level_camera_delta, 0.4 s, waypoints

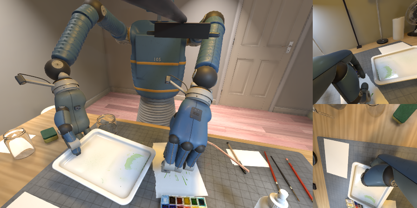R -216 336 355, 72 20 -67, -20 98 8, 0, tips 46 118 155, 37 137 201, 6 134 199, -22 138 194. L 41 386 339, -30 95 -6, 15 11 98, 7, tips 29 -51 176, 32 -99 178, 11 -70 120, -18 -65 106. Camera 445, 1 45 89, 100 -2 0

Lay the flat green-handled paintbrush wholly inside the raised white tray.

R517481508495488497500t497509490i500484500m500494498r500500500 L526503529507466491500t500500499i500500500m500500500r500500500
